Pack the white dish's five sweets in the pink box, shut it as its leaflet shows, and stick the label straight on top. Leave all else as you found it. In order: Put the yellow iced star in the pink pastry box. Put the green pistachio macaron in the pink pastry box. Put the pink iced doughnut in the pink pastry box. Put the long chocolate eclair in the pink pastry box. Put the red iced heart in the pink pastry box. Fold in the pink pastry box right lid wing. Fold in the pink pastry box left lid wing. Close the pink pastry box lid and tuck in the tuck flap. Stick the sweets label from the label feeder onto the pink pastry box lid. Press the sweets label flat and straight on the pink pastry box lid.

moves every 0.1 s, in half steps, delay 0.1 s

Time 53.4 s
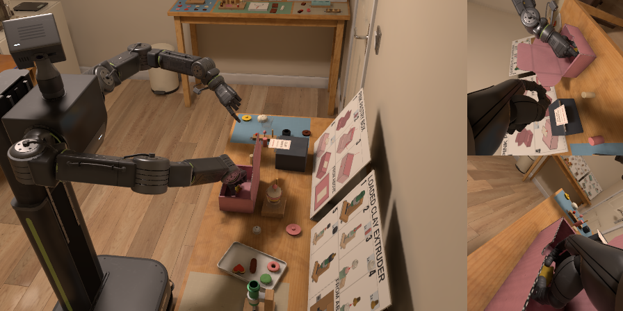C538 R493757527513599498518499598010t514523591i515554592m505537553r492536547l482535543e440678458 L497712586559580509475507597000t528434579i525408602m504466554r492469550l482468545e402679641

hold
R497502498
hold
hold
Rt501503499i501496498
Rt501500500i500499500
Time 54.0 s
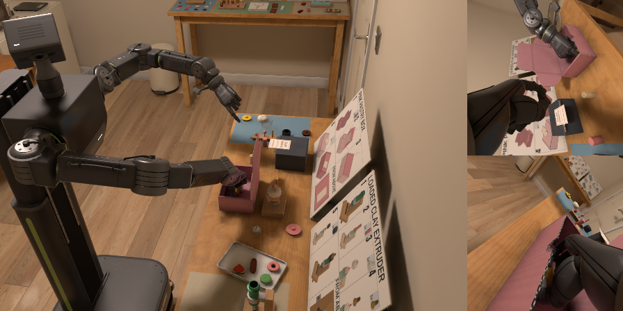C538 R493758527514599498518499598011t514523591i515554592m505537553r492536547l482535543e440679458 L497712586559580509475507597000t528434579i525408602m504466554r492469550l482468545e402679641

Rt500499500i500501500
Rt500498500i500502500
Rt500497500i500503500
Rt499496500i499503500
Rt499494500i499507500m500499504r500498502l500499503
Rt500496500i499505500m500499506r500499502
Rm500499507r500498505l501498505
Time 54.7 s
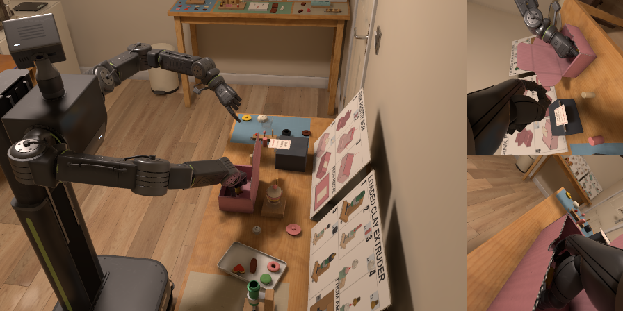C538 R493758527514599498518499598020t513516591i514561592m505536556r492535549l482535545e440679458 L497712586559580509475507597000t528434579i525408602m504466554r492469550l482468545e402679641

Ri500501500m500500505r500500504l500499502
R498490499m500500504r500499503
R498478499r500500502l500500501
R498462496
R495446493501500498500r500500502
